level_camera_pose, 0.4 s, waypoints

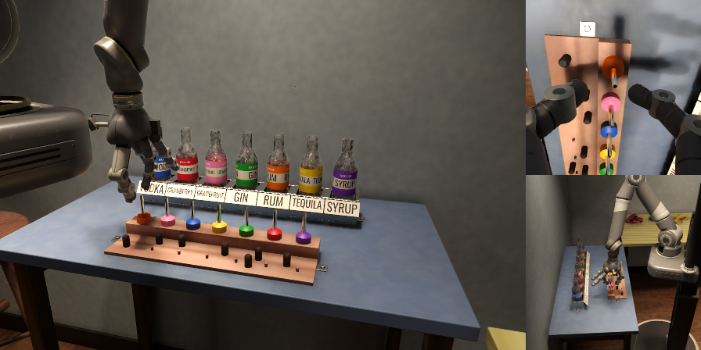R -273 283 773, 1 100 4, 23 -5 97, 41, tips 0 -38 175, 30 118 162, 0 26 176, -30 119 162. Camera 406, 0 31 95, 100 -1 0
R432571443501600504523495597041t500500500i500500500m500500500r500500500

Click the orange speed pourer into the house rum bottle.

R432584444501600504523495597045t500503500i500505496m500508502r500506495
